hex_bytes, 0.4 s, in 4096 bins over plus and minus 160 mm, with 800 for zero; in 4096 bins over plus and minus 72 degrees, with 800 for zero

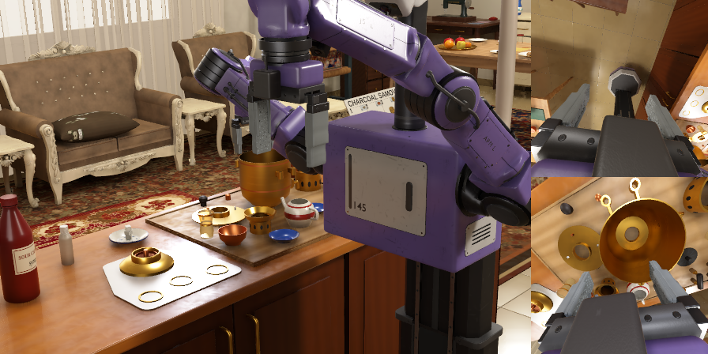R -51 556 2104, 0 100 0, 87 0 49, 94. L 21 274 1011, 0 100 0, -69 0 72, 94. Base. Camera 1684, -1 29 96, 100 3 0

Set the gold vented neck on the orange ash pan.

80080080080080080000780080080080080080000037A8067EE
